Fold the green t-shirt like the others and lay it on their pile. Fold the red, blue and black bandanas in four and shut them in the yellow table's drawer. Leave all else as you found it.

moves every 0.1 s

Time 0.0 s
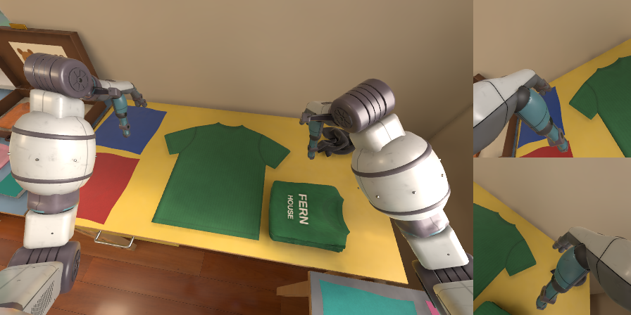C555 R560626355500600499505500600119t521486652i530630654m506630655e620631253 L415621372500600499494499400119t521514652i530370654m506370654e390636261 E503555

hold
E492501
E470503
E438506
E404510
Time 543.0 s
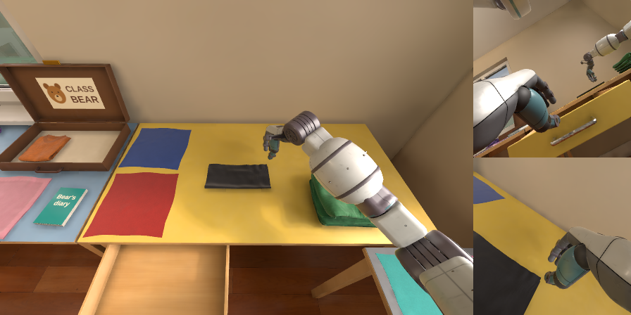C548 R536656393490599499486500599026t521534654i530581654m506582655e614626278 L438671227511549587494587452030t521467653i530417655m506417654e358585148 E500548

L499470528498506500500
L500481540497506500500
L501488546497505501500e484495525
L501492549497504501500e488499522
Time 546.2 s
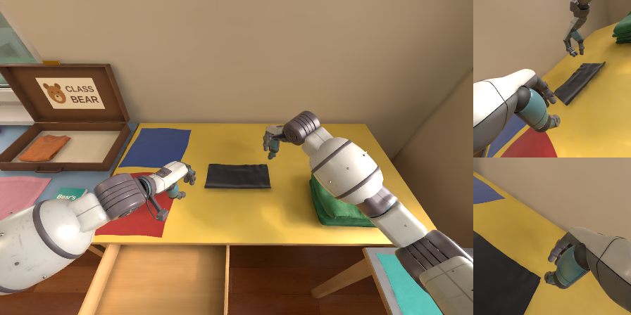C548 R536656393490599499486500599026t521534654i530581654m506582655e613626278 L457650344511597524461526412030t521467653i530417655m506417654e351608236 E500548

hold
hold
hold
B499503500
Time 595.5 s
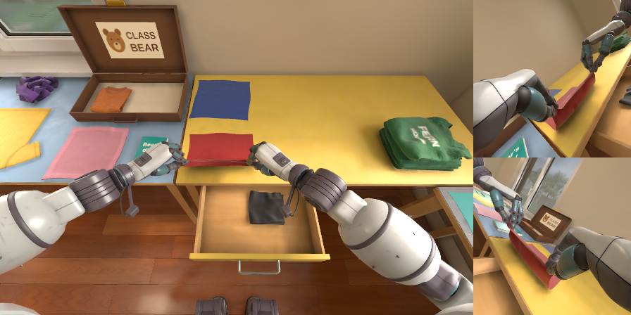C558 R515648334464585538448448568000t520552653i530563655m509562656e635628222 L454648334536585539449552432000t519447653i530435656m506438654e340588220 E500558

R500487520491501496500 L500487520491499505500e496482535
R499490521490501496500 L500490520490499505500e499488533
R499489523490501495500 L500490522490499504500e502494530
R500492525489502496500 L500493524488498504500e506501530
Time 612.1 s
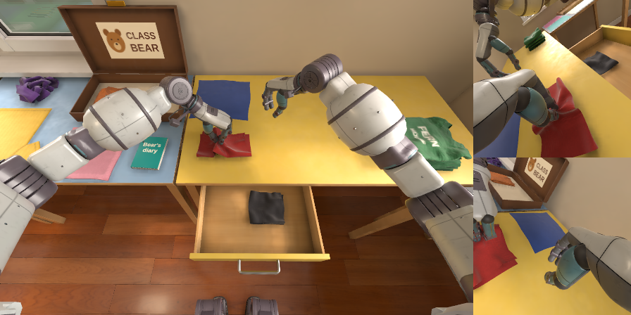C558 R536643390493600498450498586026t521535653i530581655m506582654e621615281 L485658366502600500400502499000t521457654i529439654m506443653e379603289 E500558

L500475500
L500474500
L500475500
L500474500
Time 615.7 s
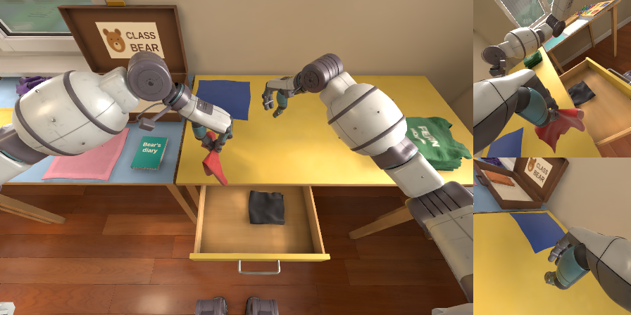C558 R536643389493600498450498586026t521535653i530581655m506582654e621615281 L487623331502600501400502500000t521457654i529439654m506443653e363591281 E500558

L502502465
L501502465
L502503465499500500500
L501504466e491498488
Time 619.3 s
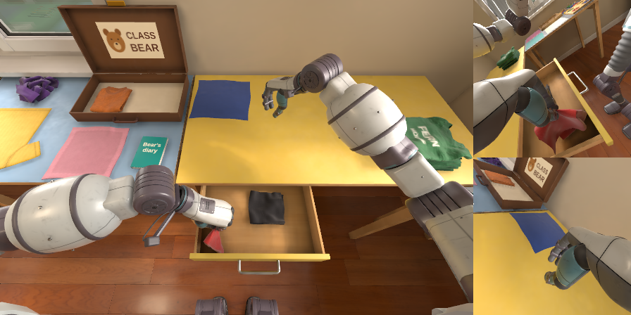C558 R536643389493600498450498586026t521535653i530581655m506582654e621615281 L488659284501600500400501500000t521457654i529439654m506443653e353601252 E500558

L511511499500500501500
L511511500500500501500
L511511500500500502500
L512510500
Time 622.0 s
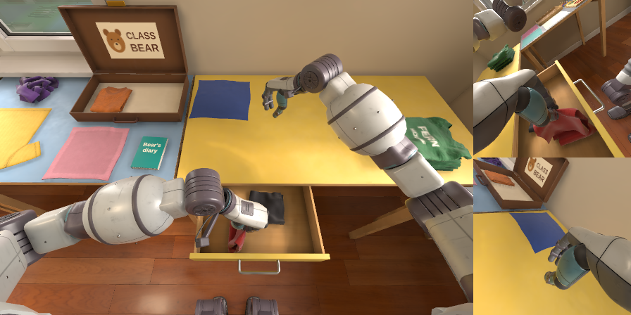C558 R536643389493600498450498586026t521535653i530581655m506582654e621615281 L511664284496600500400496500000t521457654i529439654m506443653e377621265 E500558

L504500500
hold
hold
hold
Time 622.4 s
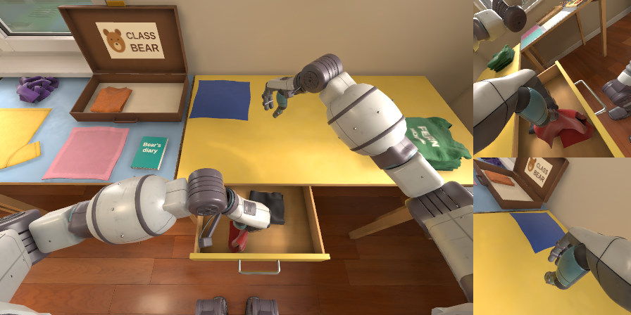C558 R536643390493600498450498586026t521535653i530581655m506582654e621615281 L512664284496600500400496500000t521457654i529439654m506443653e378622265 E500558

hold
hold
hold
hold
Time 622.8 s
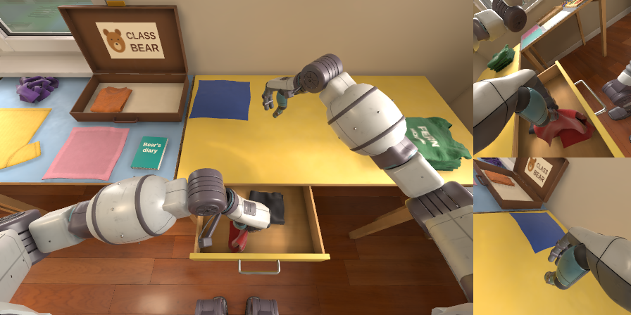C558 R536643389493600498450498586026t521535653i530581655m506582654e621616281 L512664284496600500400496500000t521457654i529439654m506443653e378622265 E500558

L497505500
L495511500
L495515500500500501500
L498514500501500502500
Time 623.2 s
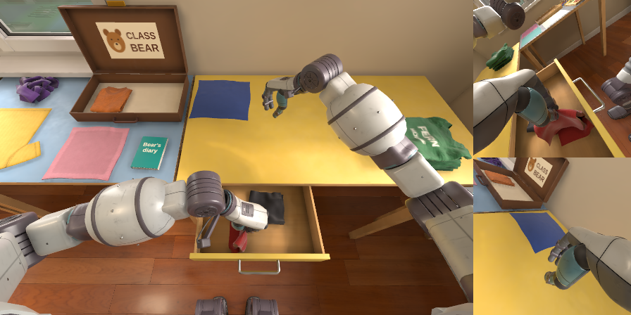C558 R536643390493600498450498586026t521535653i530581655m506582654e621616281 L511667284496600500400496500000t521457654i529439654m506443653e377622264 E500558

L503513500500500504500
L507512500500500505500
L511511500500500506500
L513509500500500506500
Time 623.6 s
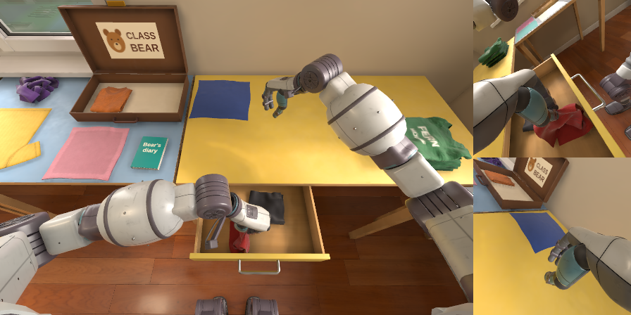C558 R536643389493600498450498586026t521535653i530581655m506582654e621615281 L513672284490599500401490500000t521457654i529439654m506443653e382625265 E500558

L513510501500500506500
L512510500500500505500
L510512500501500505500
L509512500501500505500
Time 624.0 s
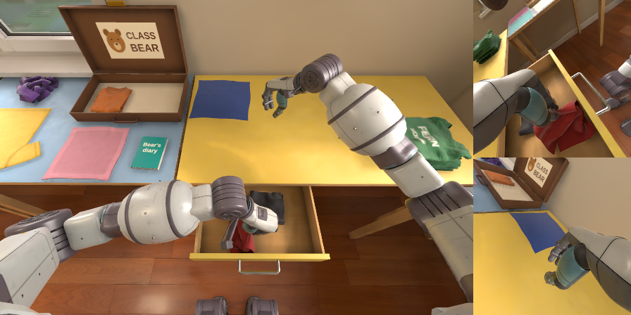C558 R536643389493600498450498586026t521535653i530581655m506582654e621615281 L517677284482598500402482500000t521457654i529439654m506443653e390629269 E500558

L509513500500500506500
L508513500500500505500
L506510500500500504500
L504507500
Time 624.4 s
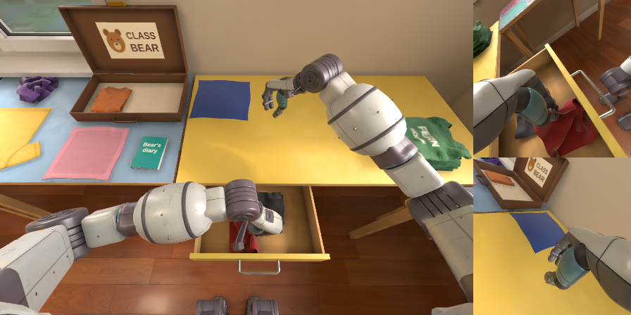C558 R536643389493600498450498586026t521535653i530581655m506582654e621615281 L520682284475597500403475500000t521457654i529439654m506443653e396632271 E500558

L502503500500500501500
hold
hold
hold
L497493500
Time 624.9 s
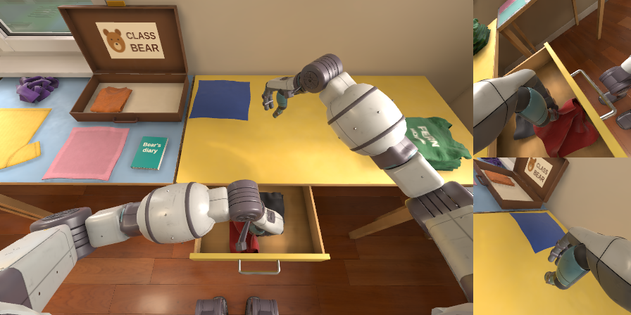C558 R536643389493600498450498586026t521535653i530581655m506582654e621616281 L520682284474597500403474500000t521457654i529439654m506443653e398632271 E500558

L495487500500500499500
L493483500
L491484500500500498500
L490484500
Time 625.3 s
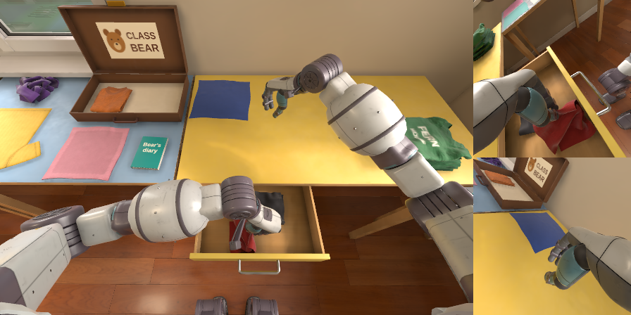C558 R536643389493600498450498586026t521535653i530581655m506582654e621616281 L518676284477597500403477500000t521457654i529439654m506443653e394630271 E500558

L490485500500500498500
L489485500
L488486500
L488486500
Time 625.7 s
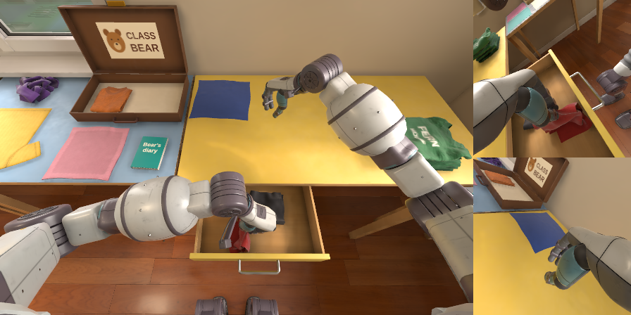C558 R536643390493600498450498586026t521535653i530581655m506582654e621616281 L513670284478598500402478500000t521457654i529439654m506443653e389627271 E500558

L487488500500500499500
L486490500e484489500
L484494500
L483497500499500501500
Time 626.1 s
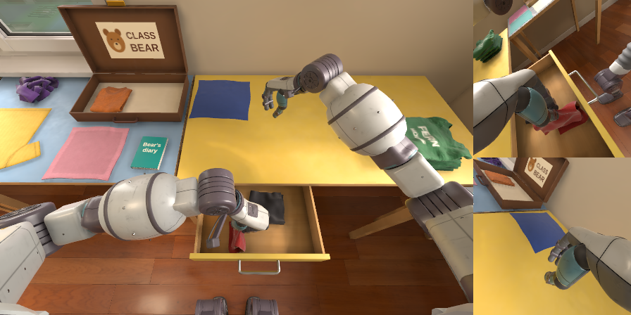C558 R536643389493600498450498586026t521535653i530581655m506582654e621615281 L507666284479598500402479499000t521457654i529439654m506443653e383623270 E500558

L483500500499500502500
L485505500500500504500
L488509500500500505500
L494510500500500504500
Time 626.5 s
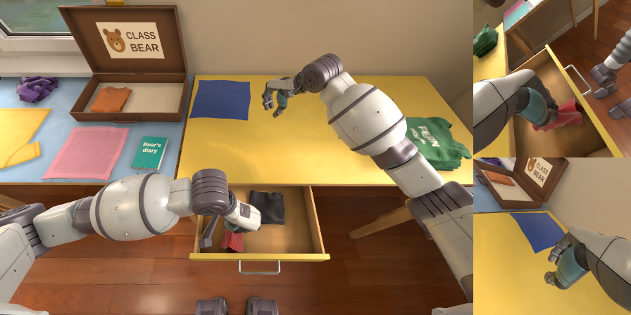C558 R536643389493600498450498586026t521535653i530581655m506582654e621615281 L501668284474597500403474499000t521457654i529439654m506443653e379621269 E500558

L498508500500500503500
hold
L500502500
hold
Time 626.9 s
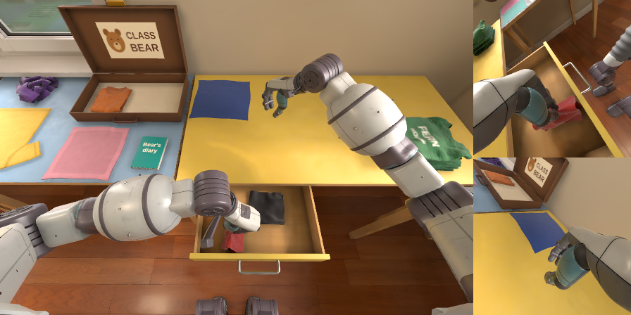C558 R536643389493600498450498586026t521535653i530581655m506582654e621615281 L501670284472596500404472499000t521457654i529439654m506443653e380621269 E500558

hold
hold
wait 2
L505503500500500502500
L509507500500500503500
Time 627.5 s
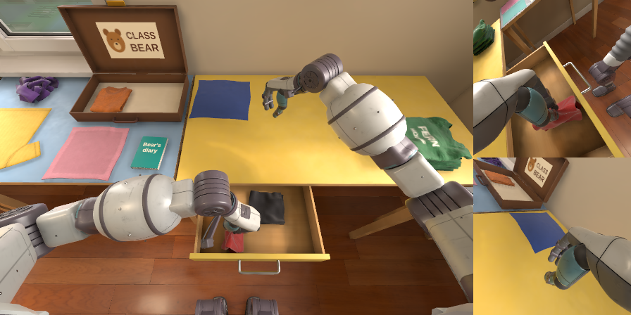C558 R536643389493600498450498586026t521535653i530581655m506582654e621615281 L501670284472596500404472499000t521457654i529439654m506443653e381622269 E500558

L513508500500500503500
L513507500500500503500
L513505500
L513505500500500502500
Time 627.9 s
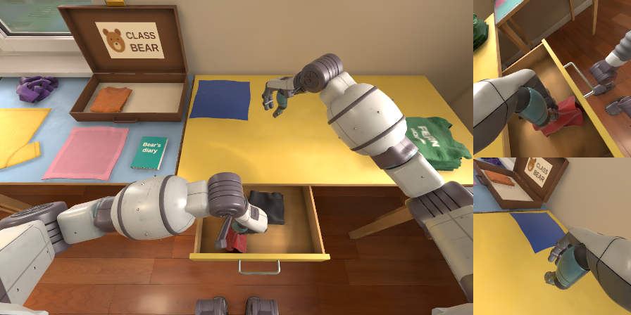C558 R536643389493600498450498586026t521535653i530581655m506582654e621615281 L506673284468595500405468500000t521457654i529439654m506443653e388626272 E500558

L513506500500500502500
L513507500500500502500
L511508500
L511508500
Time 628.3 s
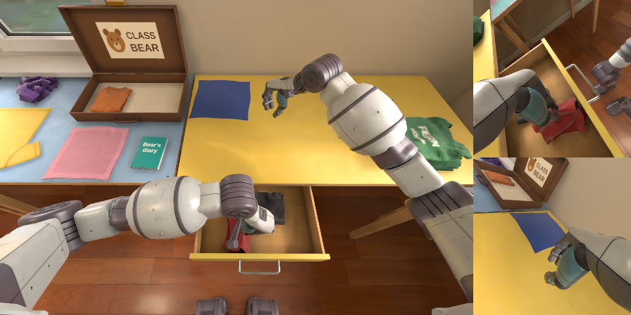C558 R536643389493600498450498586026t521535653i530581655m506582654e621615281 L511676284465594500406465500000t521457654i529439654m506443653e394629274 E500558

L510509500500500501500
L510509500
L508507500
L505505500
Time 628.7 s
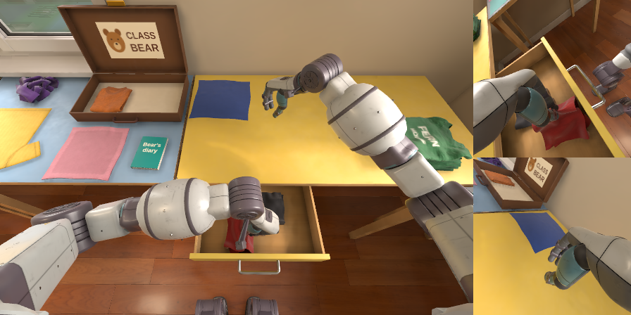C558 R536643389493600498450498586026t521535653i530581655m506582654e621615281 L515679284464593499407464500000t521457654i529439654m506443653e398631274 E500558

hold
hold
L500500500
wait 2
L503504500
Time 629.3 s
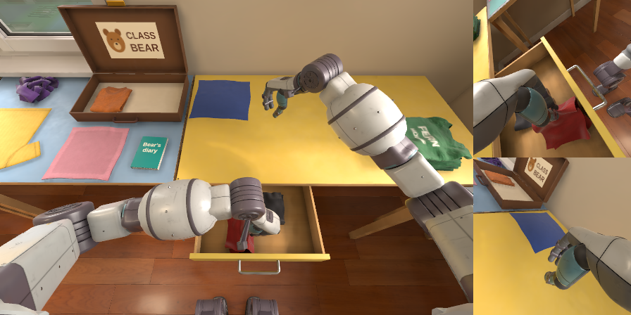C558 R536643389493600498450498586026t521535653i530581655m506582654e621615281 L516680284464593500407464500000t521457654i529439654m506443653e399631274 E500558

L507507500500500499500
L509510500500500498500
L508510500500500498500
L506511500500500497500
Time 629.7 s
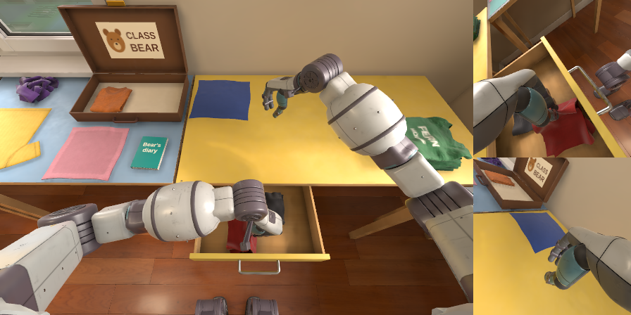C558 R536643389493600498450498586026t521535653i530581655m506582654e621615281 L519683284466594499406466500000t521457654i529439654m506443653e401633273 E500558

L506510500501500496500
L505511500501500496500
L505511500500500495500
L504509501500500496500
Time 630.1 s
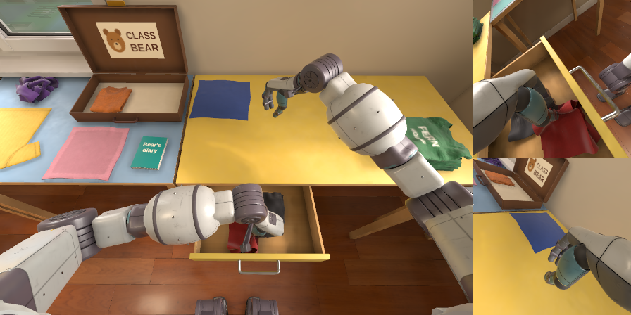C558 R536643389493600498450498586026t521535653i530581655m506582654e621615281 L521688284471596500404471499000t521457654i529439654m506443653e400634271 E500558

L502506501500500497500
hold
hold
hold
L501500500500500499500t504468487i499519491m501504497
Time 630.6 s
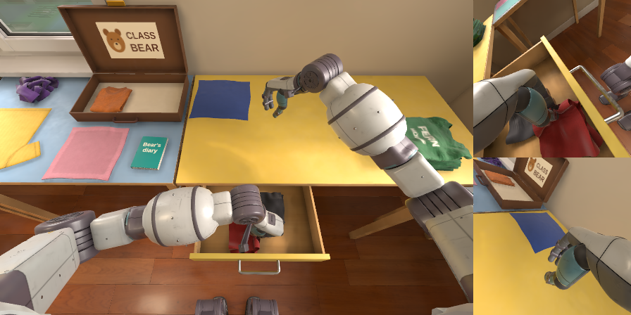C558 R536643389493600498450498586026t521535653i530581655m506582654e621615281 L522689284474596500404474499000t521457654i529439654m506443653e399634269 E500558

L502500500500500498500t502484494i500504497m500492500
L502501500500500497500t500503499i500486501m500484501
L502501499500500497500t499511500i499482501m500481502
L502501499500500497500t499515501i500479500m500484501
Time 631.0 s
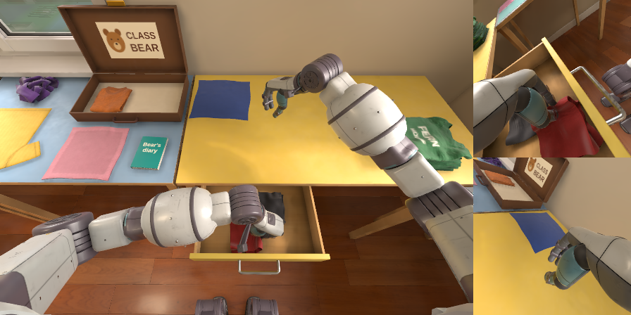C558 R536643389493600498450498586026t521535653i530581655m506582654e621615281 L523690284477597500403477499010t522458652i530427655m506429654e398634268 E500558

L503500500t500509501i500490499m500489501
L502500500500500498500i500497499
L503500500500500497500i500501500
L502501500500500497500
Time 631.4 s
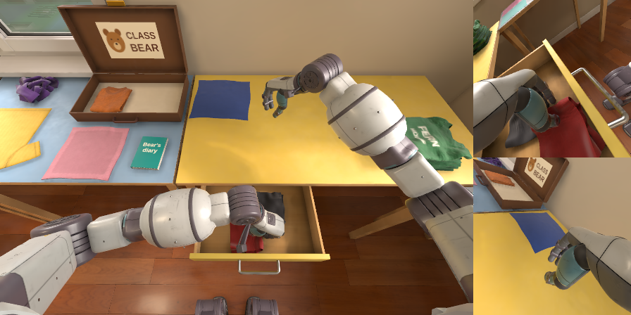C558 R536643389493600498450498586026t521535653i530581655m506582654e621615281 L524690284480598500402480499029t521467653i530417654m506418655e397634267 E500558

L502501500500500497500t500499500
hold
L502501500500500498500
L502500500500500497500
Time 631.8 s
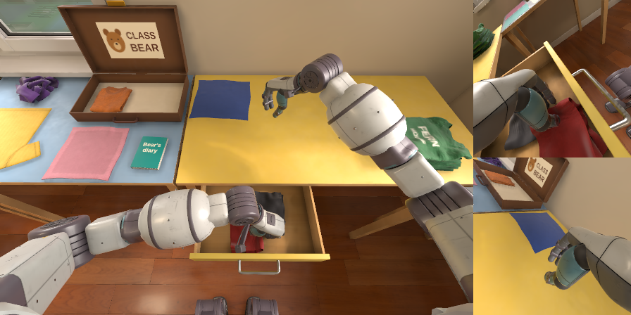C558 R536643389493600498450498586026t521535653i530581655m506582654e621615281 L525690284483599500401483499028t521466653i530417655m506418655e397634266 E500558

L502500500500500497500
L501500500
hold
hold
hold
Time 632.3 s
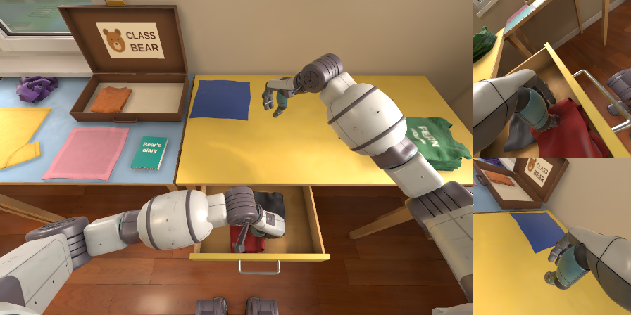C558 R536643389493600498450498586026t521535653i530581655m506582654e621615281 L526690284486599500401486499028t521466653i530417655m506418655e396634266 E500558

R499500501 L501479500500500497500
R498500502500500499500 L500458501500499494500e489489507
R497500503 L497446504501497493500
R497500503 L493448507500495494500
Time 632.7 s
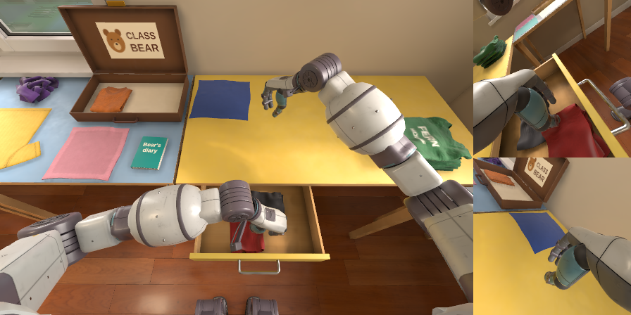C558 R536643390493600498450498586026t521535653i530581655m506582654e620615282 L526677285492600501400492498028t521466653i530417655m506418655e392631268 E500558

R497501503501500499500 L488451511500494495500
R498500504 L486455514500495495500
L490472510500497497500
L496489505
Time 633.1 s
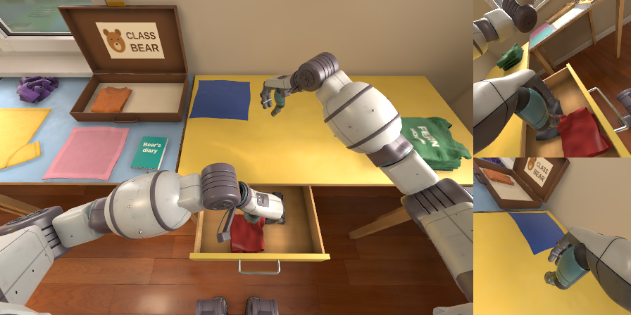C558 R535643392494600499450498586026t521535653i530581655m506582654e619615283 L522660289499600500400499491028t521466653i530417655m506418655e386626269 E500558

R500500500
hold
hold
R497500503 L489488513500494500500
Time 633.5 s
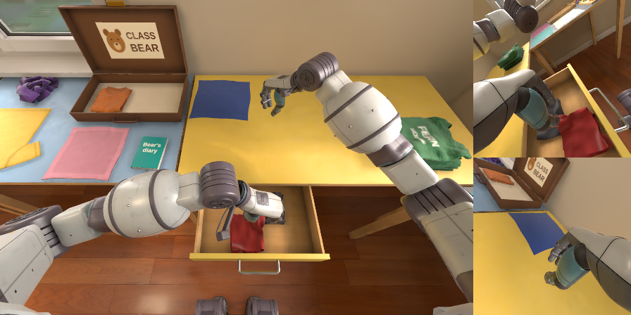C558 R535643392494600499450498586026t521535653i530581655m506582654e619615283 L521660289499600500400499491028t521466653i530417655m506418655e386626269 E500558

R495500506500501499500 L478476527500488499500
R493500508 L471473537500485499500
R493501508 L470479538500486499500
R493501507 L471483540500487500500
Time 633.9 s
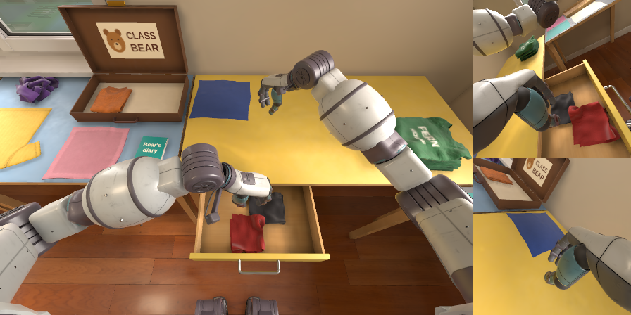C558 R532643394495600499450499587026t521535653i530581655m506582654e617616285 L512651302500600500404500473028t521466653i530417655m506418655e378620269 E500558

R494501507501501500500 L471485541500488500500
R494501507 L471487541500489500500
R493501507500501499500 L470489542501489500500
R491501508500501499500 L471491544501488501500
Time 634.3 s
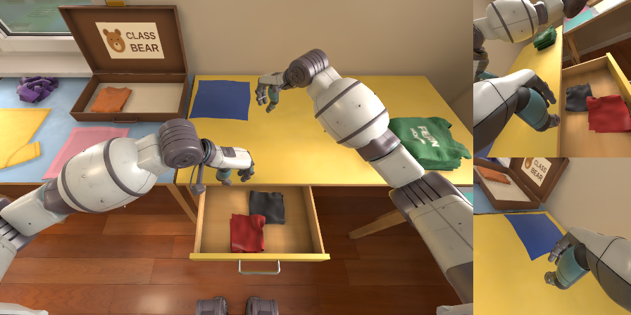C558 R530643397495600499451498587026t521535653i530581655m506582654e613616288 L499645319501600500409500458028t521466653i530417655m506418655e371613268 E500558

R491502508 L472493545500488501500
R492502508 L473495545500488500500e491487503
R492501508501501500500 L474497545501488500500e492489503
R491502509 L475499546501489500500
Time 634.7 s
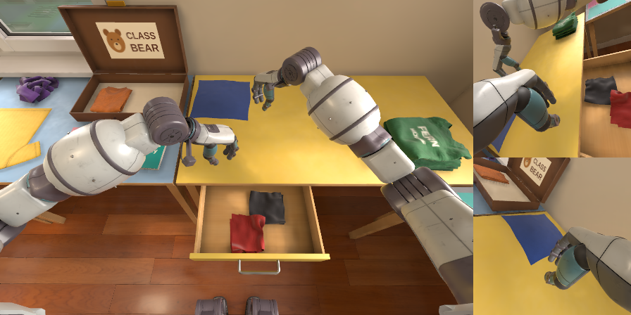C558 R526644400496600500452498588026t521535653i530581655m506582654e609616290 L488643337500600500418500443028t521466653i530417655m506418655e367608270 E500558

R490504509500502499500 L476501546501490500500
R490503511 L476502547501490500500
R488504511501501499500 L476503547501490500500
R489505511501501499500 L477504547500490500500
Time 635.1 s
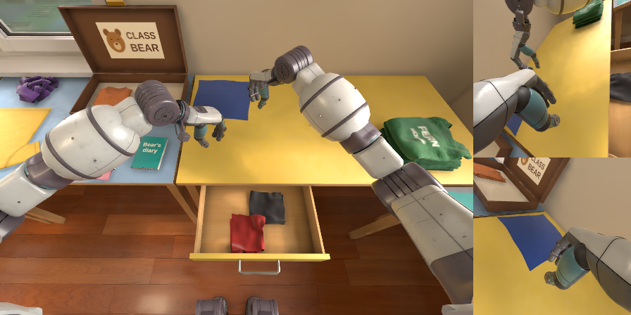C558 R522645404497600500454499589026t521535653i530581655m506582654e604616294 L478644356500600500426500432028t521466653i530417655m506418655e367607272 E500558

R488506511 L478504548501491500500
R488506511501501499500 L479505548501491500500
R488507511501501499500 L480507548501490500500
R488508511 L481507549501490500500
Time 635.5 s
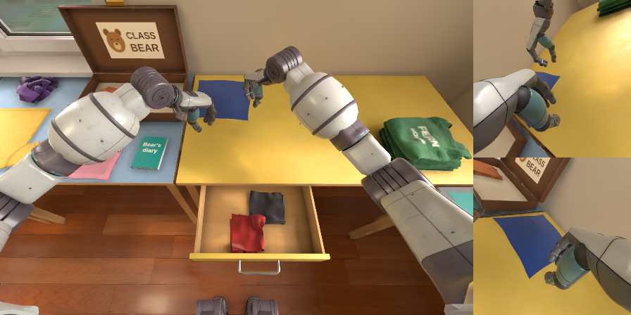C558 R517648409498600501455499589026t521535653i530581655m506582654e599616297 L470646375501600500436500423028t521466653i530417655m506418655e371607277 E500558

R487508511500502500500 L482508549501490500500e513499516
R487509510501502499500 L483509549501490500500
R487510510 L484509549501490501500
R488513509 L487513549501491501500
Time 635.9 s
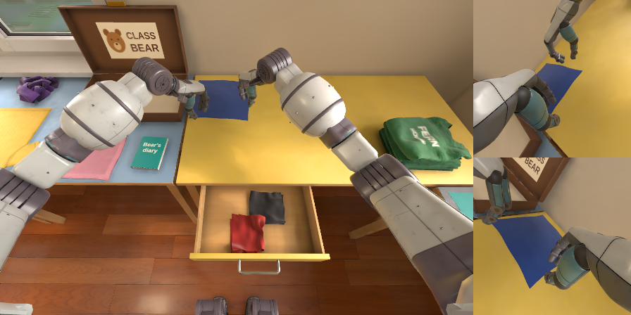C558 R512652413499600501457499590026t521535653i530581655m506582654e592617300 L462649395501600499447500415028t521466653i530417655m506418655e377607284 E500558

R488514509500501500500 L489515549501492501500
R489516508500502500500 L491522547501492500500
R489518508 L492524544502493500500
R491515506 L495522533502495501500
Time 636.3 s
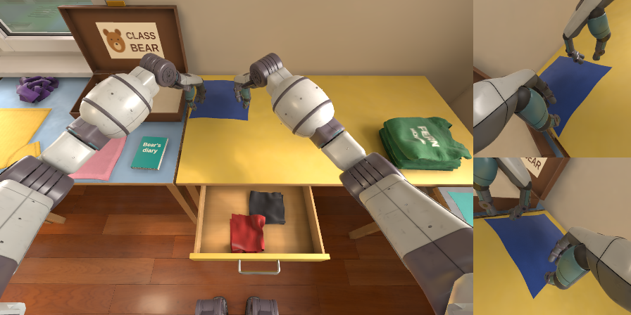C558 R508658417499600501458499591026t521535653i530581655m506582654e586618301 L458657414501600499457500410028t521466653i530417655m506418655e388608292 E500558

R494510504 L497514522502496501500
R497504501 L499507511
hold
hold
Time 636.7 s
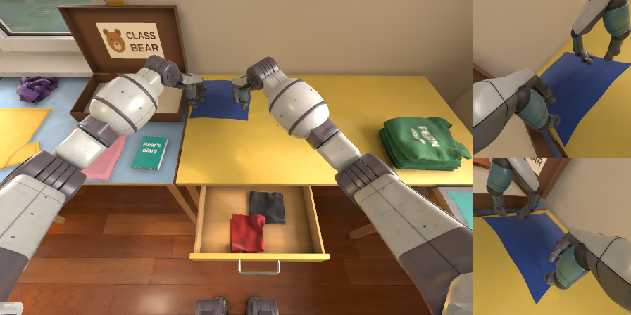C558 R506661418499600501458499591026t521535653i530581655m506582654e584618302 L457661420500600501460501408028t521466653i530417655m506418655e392608295 E500558

L501500499500500500500
hold
R500503500 L500503500
R500508500 L500508500
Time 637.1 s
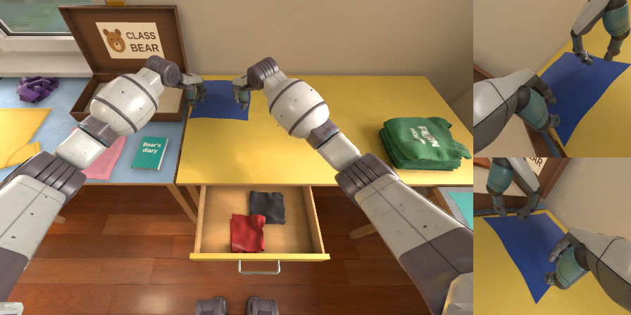C558 R506661418499600501459498591026t521535653i530581655m506582654e584618301 L457661420500600501460501408028t521466653i530417655m506418655e392608295 E500558

R500512500 L500512500
R500513500e501502499 L500513500e501501500
R500511500 L500511501
R500508500 L500508500
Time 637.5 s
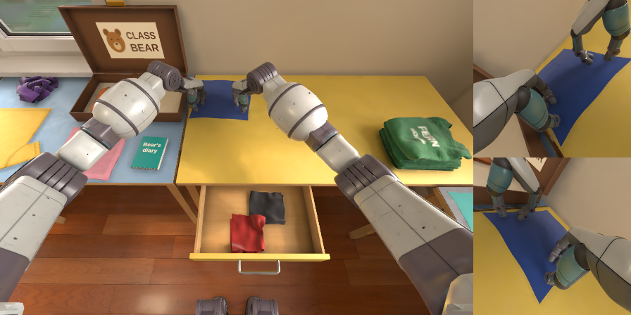C558 R506666418499600501458499591026t521535653i530581655m506582654e584619301 L457666420500600501460501408028t521466653i530417655m506418655e392609295 E500558

R500505500
L500502500
hold
hold
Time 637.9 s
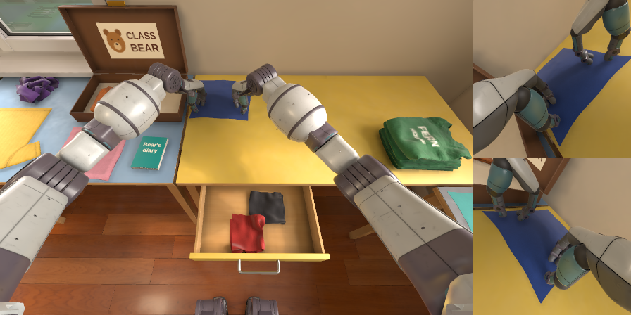C558 R506667418499600501458499591026t521535653i530581655m506582654e584619301 L457667420500600501460501408028t521466653i530417655m506418655e393610295 E500558

hold
R501502488t500500501 L501500488
R501501477 L501500476
R502501469 L500500468
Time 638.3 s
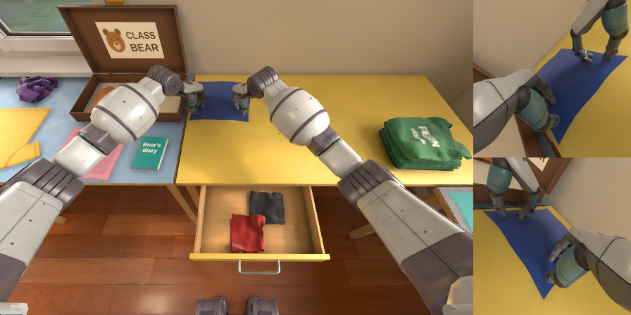C558 R506667412499600501459499591024t521537653i530581655m506582654e586621298 L457667414500600501460501408027t521465653i530417655m506418655e390611292 E500558

R501501468t500496501 L501500468500499500500t500501500
R502502469 L501500469
R501502470500499500500t500497500 L502501470
R501502470t501496500 L500501469
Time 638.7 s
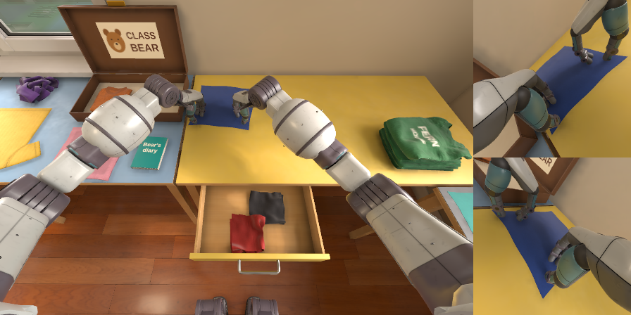C558 R507667400499600502458498591024t521536653i530581655m506582654e592625291 L458667401500600501461501408028t521466653i530417655m506418655e383613283 E500558

R501502469e516506483 L501501469
R501502469t501496501 L501500469499499500500
R502502469 L502500470
R501502469499499500500 L501500470e485500482
